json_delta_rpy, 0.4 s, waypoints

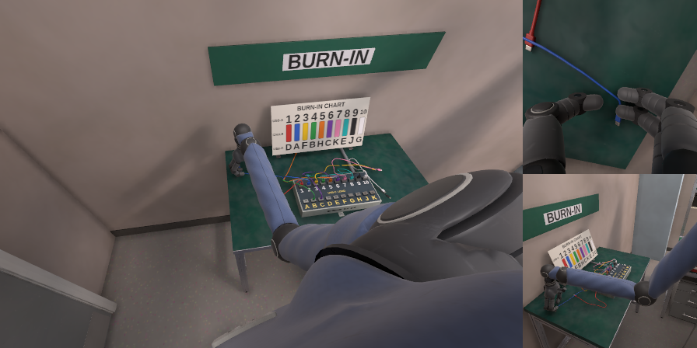R 822 -438 10, 0 0 -100, 21 98 0, 20, tips 0 -22 158, 15 21 160, -15 21 160. Base. Head -35 50. Camera 120 -50 952, 52 -36 -77, -57 -82 0

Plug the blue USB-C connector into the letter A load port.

{"arm": {"position": {"x": 0.0, "y": 0.8, "z": -4.7}, "thumb": {"thumb_x": 0.0, "thumb_y": 0.1, "thumb_z": 0.0}, "index": {"index_x": 0.0, "index_y": 0.1, "index_z": 0.1}, "middle": {"middle_x": 0.0, "middle_y": 0.1, "middle_z": 0.1}}, "base": {"forward": -0.1, "left": 0.0, "turn_left": 0.0}, "head": {"pan": 0.1, "tilt": -0.1}}
